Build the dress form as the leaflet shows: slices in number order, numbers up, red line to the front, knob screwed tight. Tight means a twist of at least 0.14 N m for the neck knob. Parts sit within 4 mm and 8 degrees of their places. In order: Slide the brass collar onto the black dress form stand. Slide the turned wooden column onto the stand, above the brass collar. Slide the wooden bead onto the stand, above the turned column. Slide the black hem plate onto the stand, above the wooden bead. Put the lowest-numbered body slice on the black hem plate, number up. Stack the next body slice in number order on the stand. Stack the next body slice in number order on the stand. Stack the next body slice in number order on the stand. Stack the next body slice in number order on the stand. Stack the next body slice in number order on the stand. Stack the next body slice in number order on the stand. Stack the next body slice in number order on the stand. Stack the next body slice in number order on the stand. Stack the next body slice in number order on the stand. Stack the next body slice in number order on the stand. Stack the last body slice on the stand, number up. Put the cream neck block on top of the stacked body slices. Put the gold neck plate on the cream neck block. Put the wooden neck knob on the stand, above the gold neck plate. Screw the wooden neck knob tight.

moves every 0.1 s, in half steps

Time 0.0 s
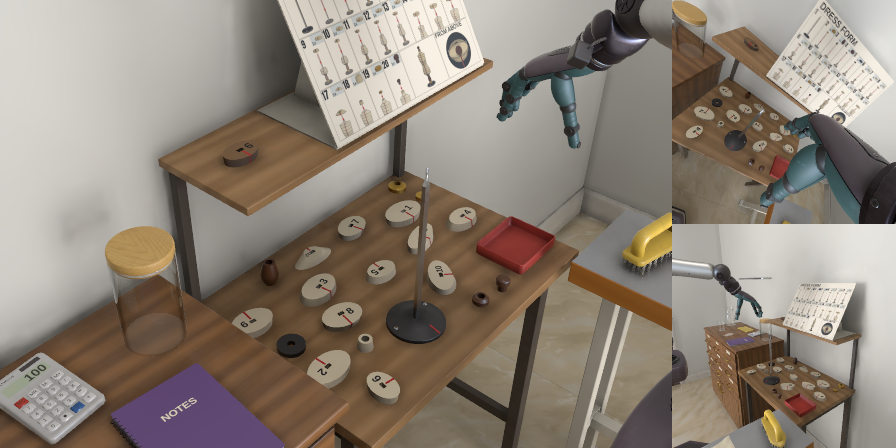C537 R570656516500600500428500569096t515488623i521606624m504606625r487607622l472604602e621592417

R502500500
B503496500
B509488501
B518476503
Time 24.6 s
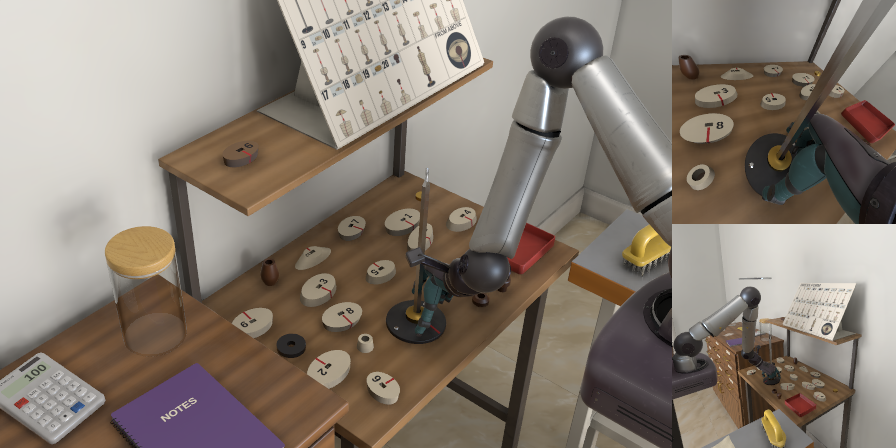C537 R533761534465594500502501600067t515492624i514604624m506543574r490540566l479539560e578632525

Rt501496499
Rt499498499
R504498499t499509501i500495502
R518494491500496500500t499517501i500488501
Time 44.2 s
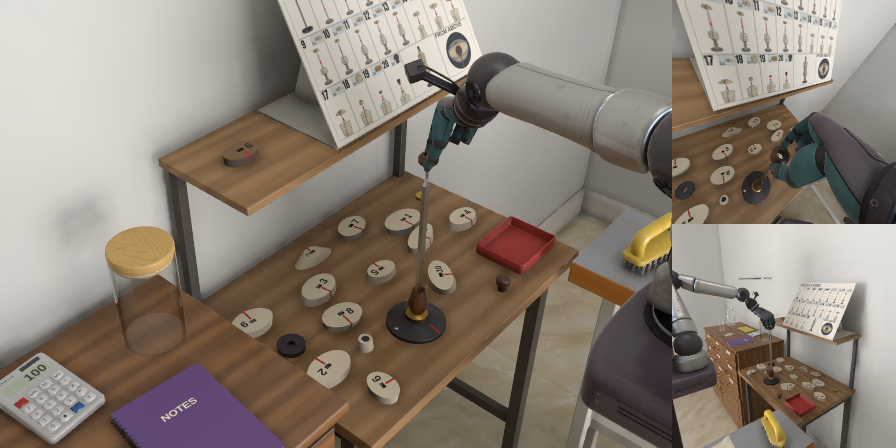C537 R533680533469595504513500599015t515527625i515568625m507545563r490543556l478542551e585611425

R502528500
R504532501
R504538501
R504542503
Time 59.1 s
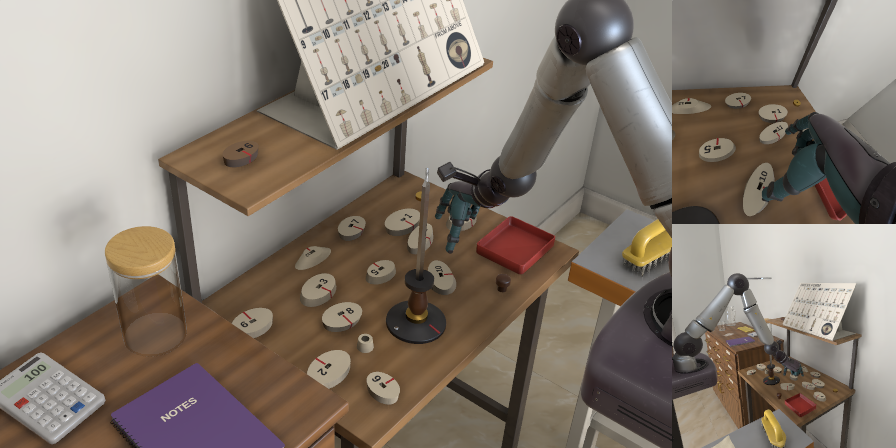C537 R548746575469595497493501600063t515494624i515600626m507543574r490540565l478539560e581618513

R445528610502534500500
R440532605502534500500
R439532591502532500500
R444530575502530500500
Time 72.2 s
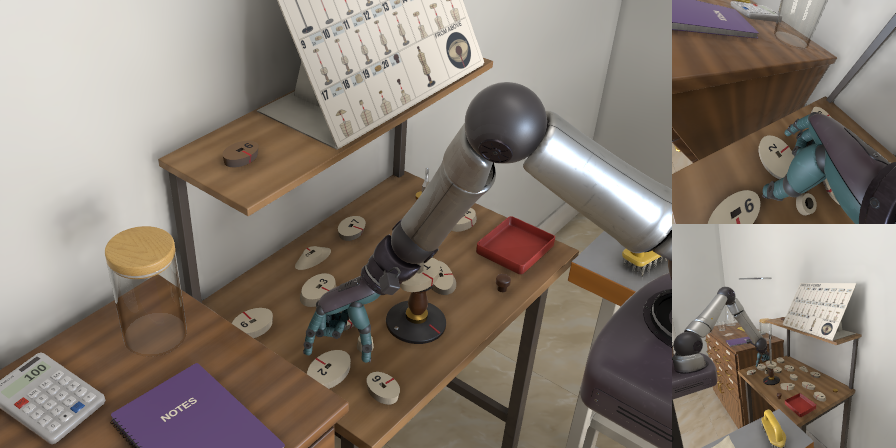C537 R496756503495595470402500518057t515497624i515596626m507543574r490540566l479539559e549633478

R483530503t500504500i500497500
R493534503t500502500i500500499
R498532502t500510501i500492501m500500499r500500499l500500499
R502528500t500501500i500498500m499500500r499500500l500499500
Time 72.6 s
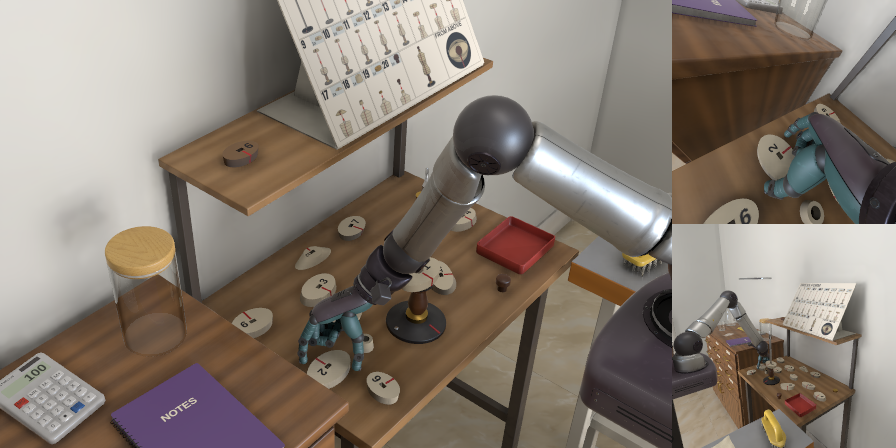C537 R494763503495595470402500518050t515503625i515592625m507543574r490540566l479539559e546638479

R502518500t500508500i500492501m500500499r500500499l500500499
R502510498t500496499i500502499m500500501r500500501l500500501
hold
hold
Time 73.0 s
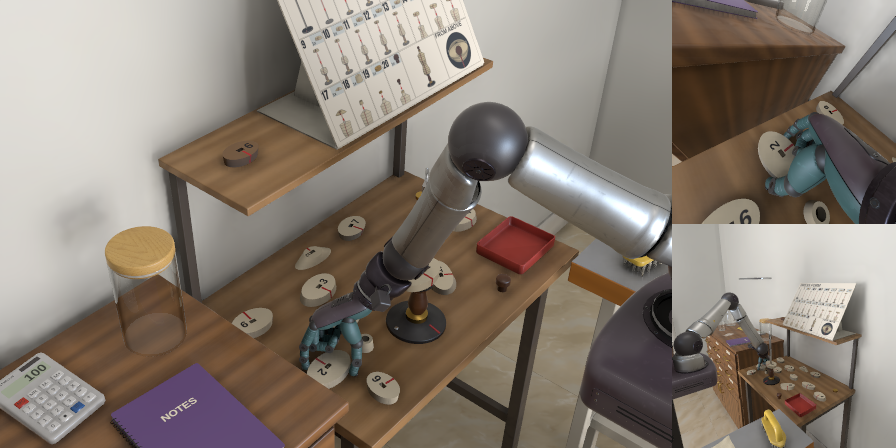C537 R493766503495595470402500518047t515505624i515590625m506543574r490540566l479539560e545641480

hold
Rt500506500i500494500
Ri500494500
Rt500506500i500494500
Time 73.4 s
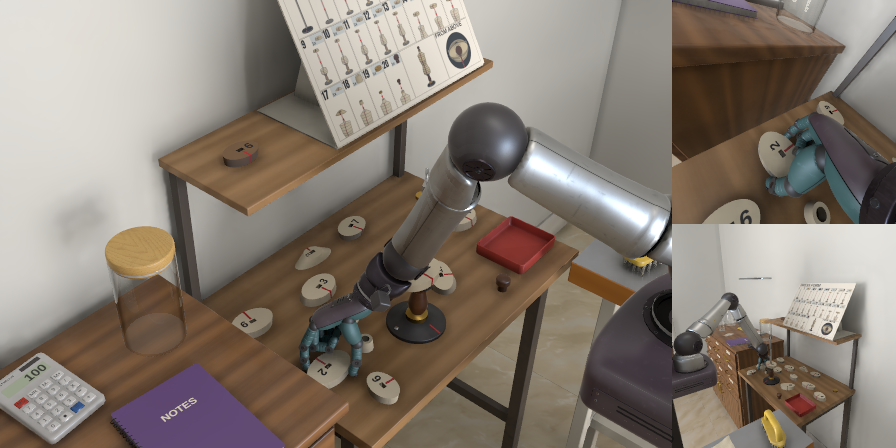C537 R493766503495595470402500518042t515508624i515586625m506543574r490540566l479539560e545641480

Rt500505500i500494500
Rt499500500i500499500
Rt500504500i500496500m500500499r500500499l500500499
Rt501509500i501492500m500500497r500500497l500500497
Rt501513500i501488500l501500497
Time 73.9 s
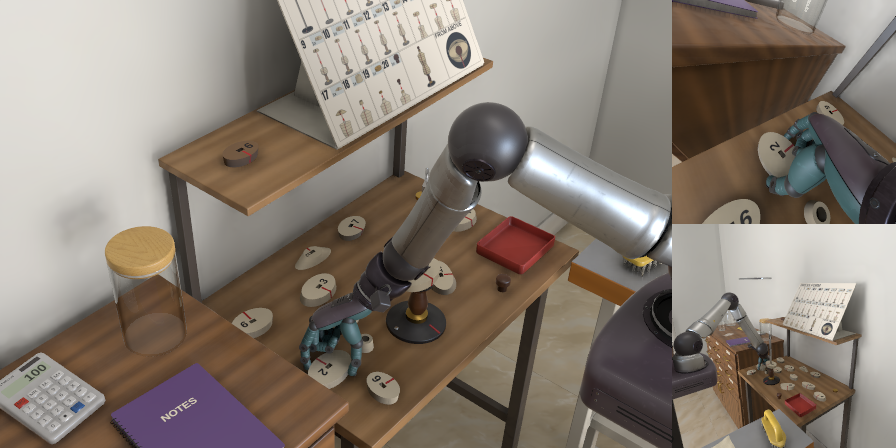C537 R493766503495595470402500518040t515509624i515584625m506543573r490540565l478539559e545641480

R502496500m500500497r500500497
R502480500500502500500t501512499i501487499m500500497r500500497l501501497
R502460500500504500500m500500497
R502432500500512500500m500500497r500500497
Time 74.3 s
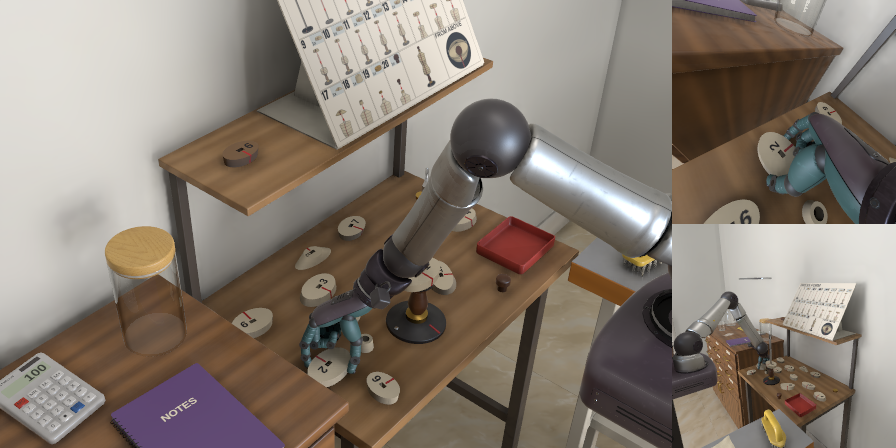C537 R493763503494595470402500519038t515510624i515583625m506543569r490540561l479540555e546638479

R502414500500522500500m500500497r500500497l500500498e538432470
R504406503500534500500e548424462
R503406505500542500500t500513499i500489499m500500497r500501497l500500498e552424459
R503414505500546500500e554430461
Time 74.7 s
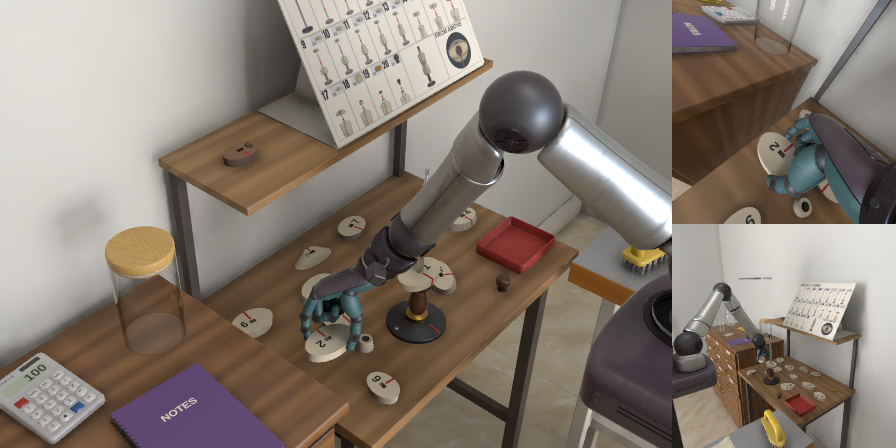C537 R493748504489595471407500536038t515510624i515583625m506543566r490540558l479540553e554625473

R503422505500546500500e553438463
R505430505500546500500t501512499i501488499m500501498r499501499l500501499e551446465
R507434505500546500500e551452465
R507436505500548500500
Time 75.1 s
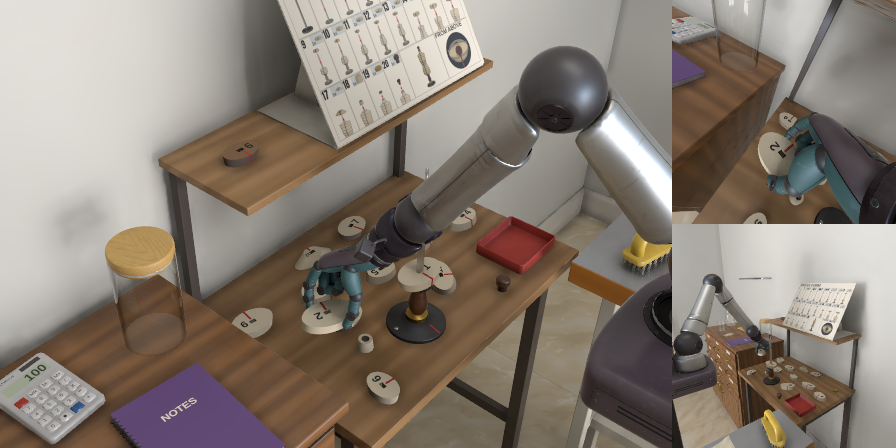C537 R493735505481595476421500561039t515510624i515583625m506544563r490541557l478541552e563615467

R509438508500548500500m500501499r500502499l500501499
R509440508500548500500
R511442508500546500500
R513442508500546500500
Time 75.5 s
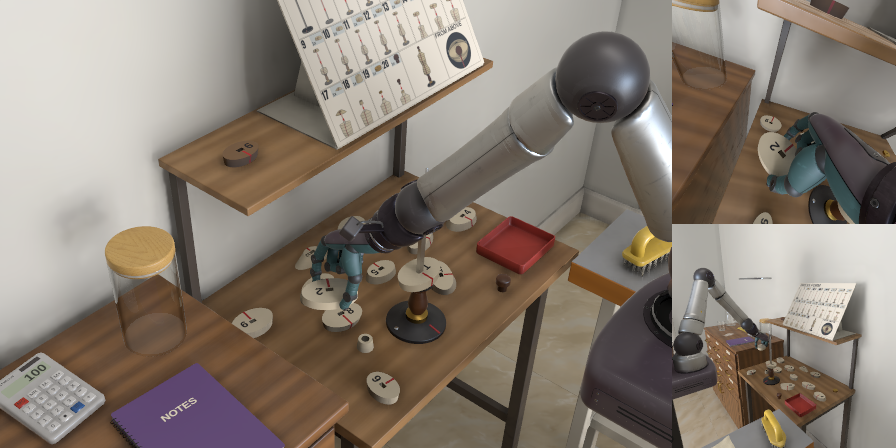C537 R494724506475595482442500581039t515510624i515583625m506545562r490543556l478542551e571608461

R514442511500546500500
R516442511500548500500
R518442513500548500500
R520442514500548500500
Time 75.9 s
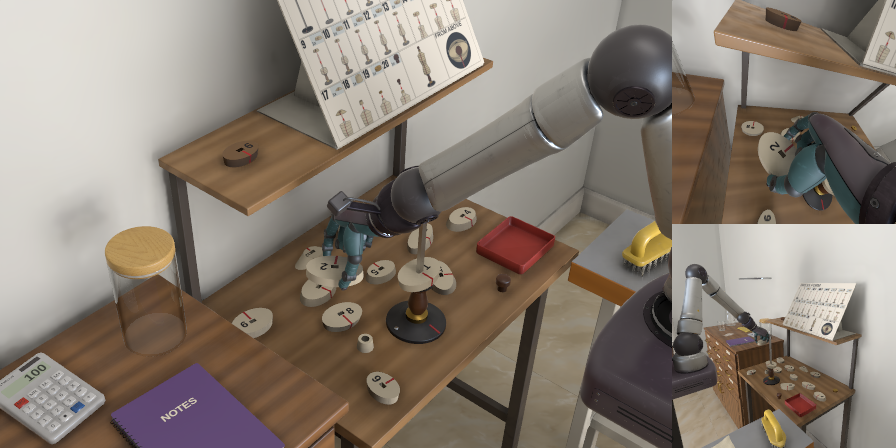C537 R496714509471595490468500595039t515510624i515583625m506545562r490543556l478542551e578605456

R521444516500546500500
R523444516500546500500e526486492
R525446517500546498500e523488496
R527444517500548500500
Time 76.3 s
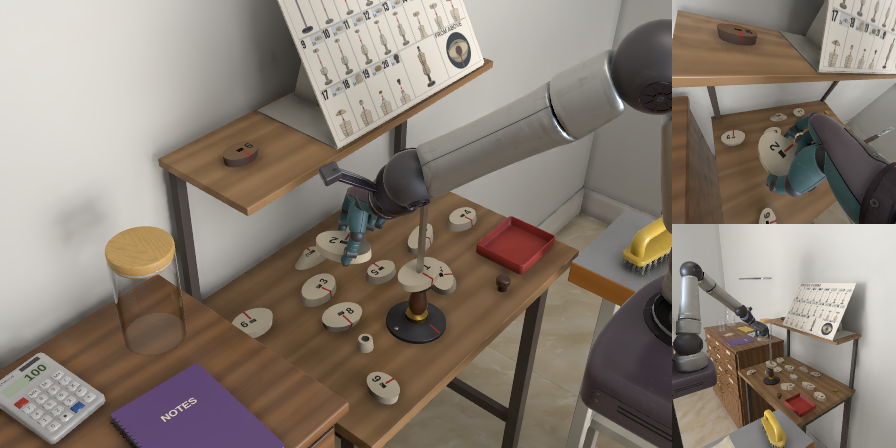C537 R500704512469595498496500600039t515510624i515583625m506545562r490543556l478542551e583602454

R529446518500548500500
R529448519500548500500
R529450518500546498500
R531452520500546498500
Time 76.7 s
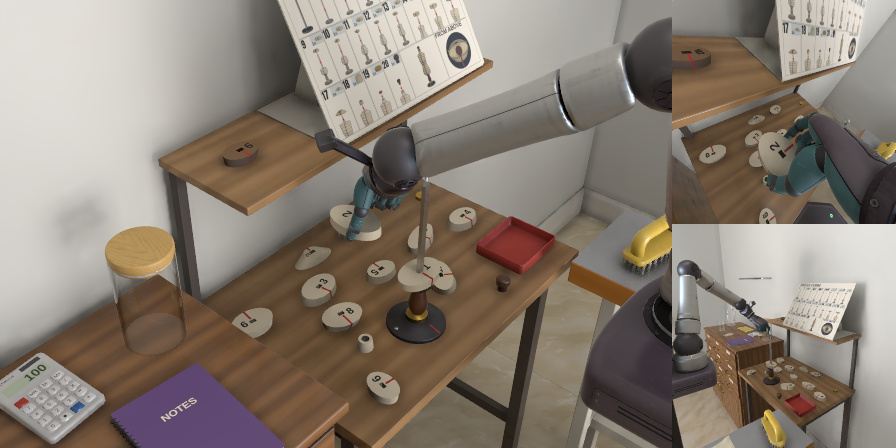C537 R505695515470595507525500597039t515510624i515583625m506545562r490543556l478542551e585601453

R531452520500546500500
R533456518500548500500
R533458518500548500500
R533460518500548500500
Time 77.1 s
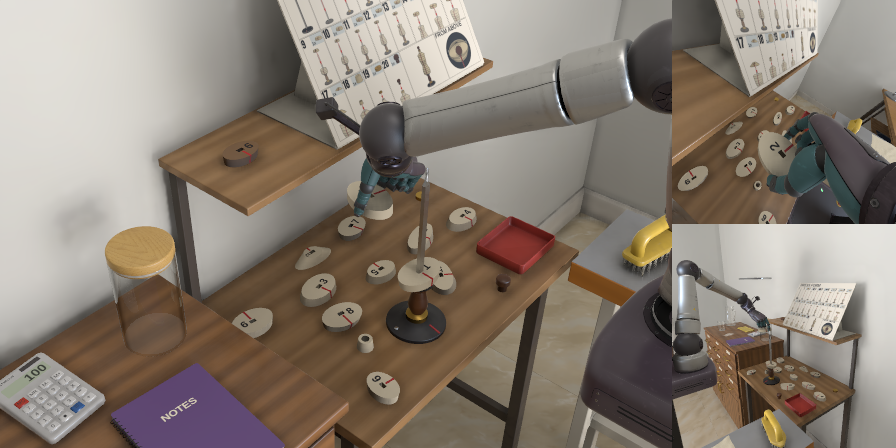C537 R510688519473595516552500586039t515510624i515583625m506545562r490543556l478542551e585601452

R531462518500546500500
R533464518500546500500
R532466516500546500500
R533470518500548498500
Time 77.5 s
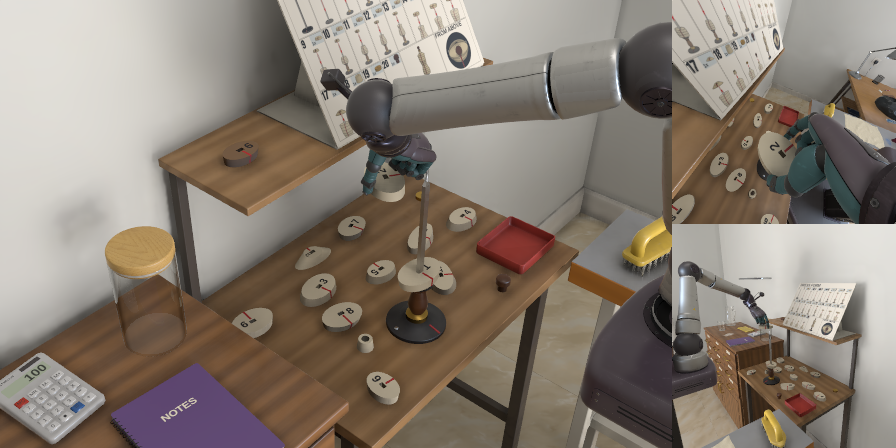C537 R516681522479595523574500568039t515510624i515583625m506545562r490543556l478542551e583603452

R531472518500548498500
R531476518500548500500
R531480518500548500500
R531484518500548500500
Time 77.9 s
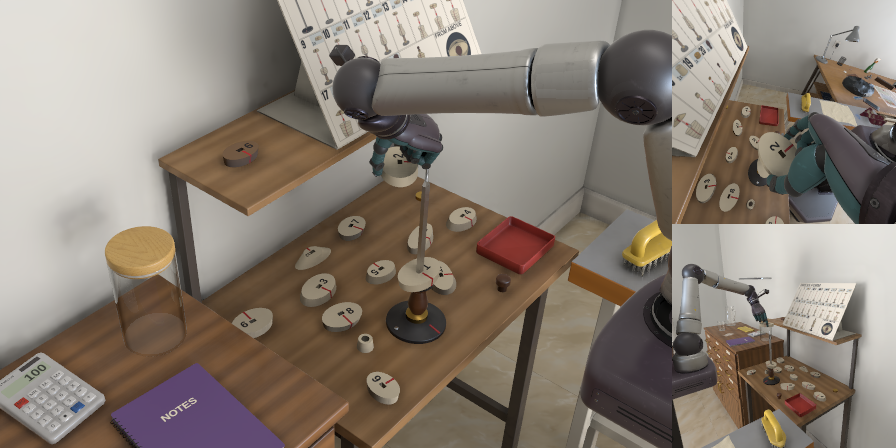C537 R522677525487595528590500543039t515510624i515583625m506545562r490543556l478542551e578605453

R529488518500546500500
R529490519500546500500
R529496519500546500500
R529500521500548500500
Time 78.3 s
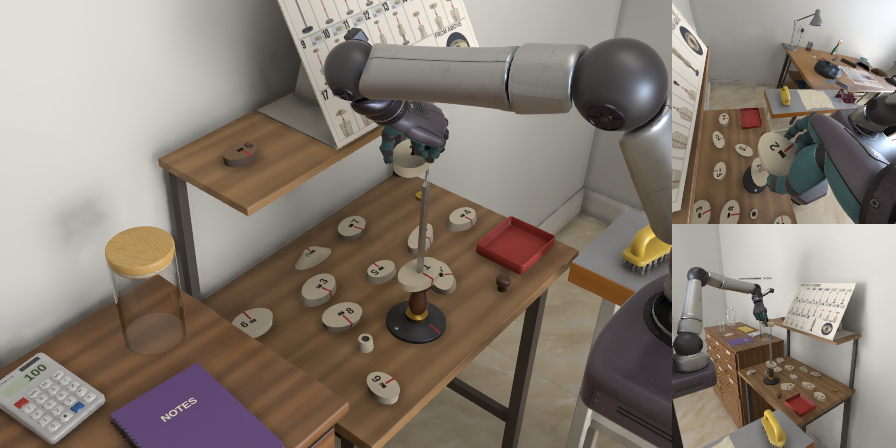C537 R527675528495595531599500516039t515510624i515583625m506545562r490543556l478542551e572608455

R527506521500546500500
R525508521500542500500
R521512518498536500500
R518510513498528500500
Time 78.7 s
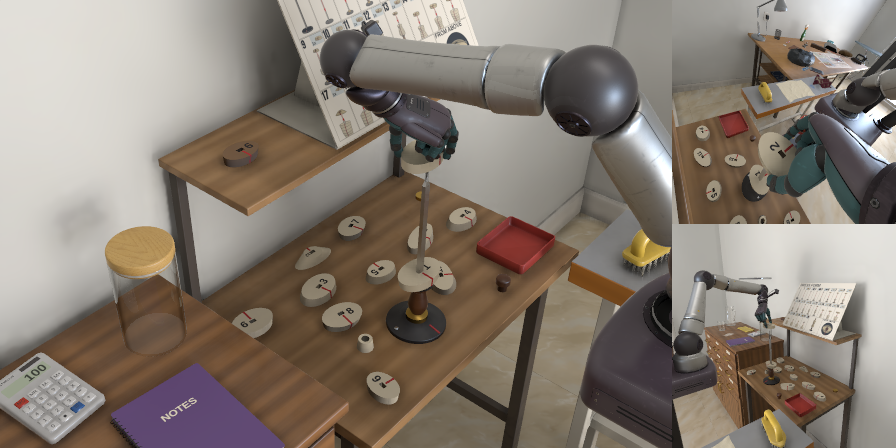C537 R531677532504595531599500489039t515510624i515583625m506545562r490543556l478542551e566612459

R512508510500522500500
R507504505
R506502503
hold
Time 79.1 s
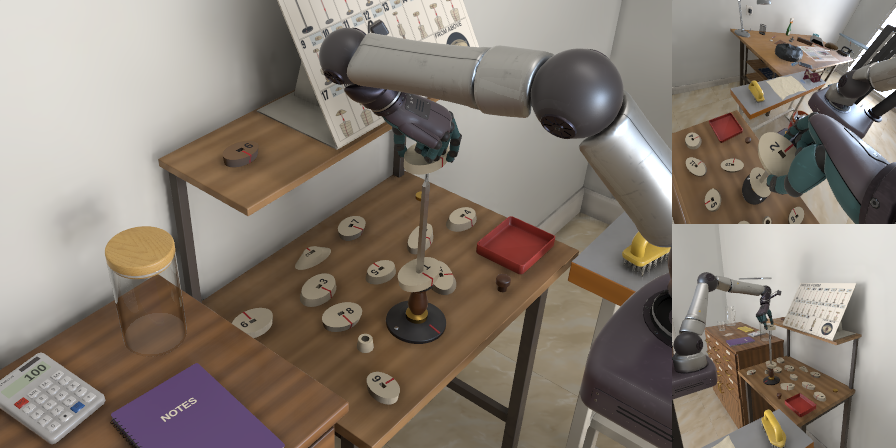C537 R532678533507595531598500480039t515510624i515583625m506545562r490543556l478542551e564614461

hold
hold
R504504501500504502500
R504512501500506502500
R504520501
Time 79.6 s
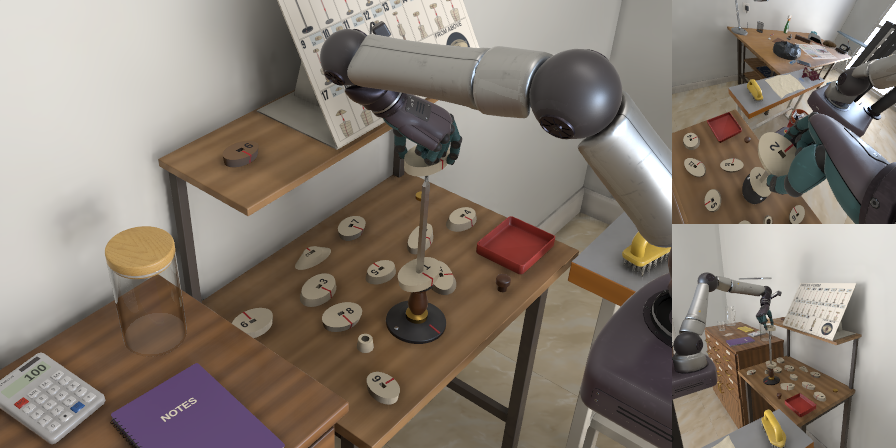C537 R532680533507595530597500477039t515510624i515583625m506545562r490543556l478542551e564614462

R504524501
R504528501
R502532500
R502536500
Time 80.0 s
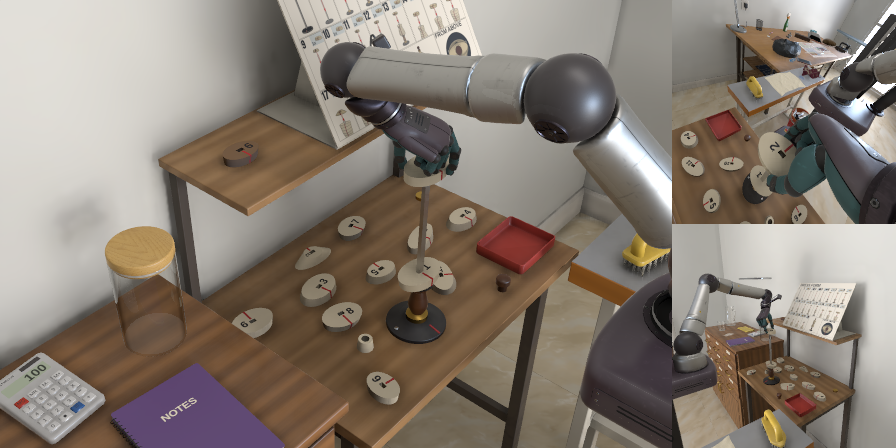C537 R532685533507595530597500477039t515510624i515583625m506545562r490543556l478542551e562616462

R502542498
R504554501
R504568501
R504586501
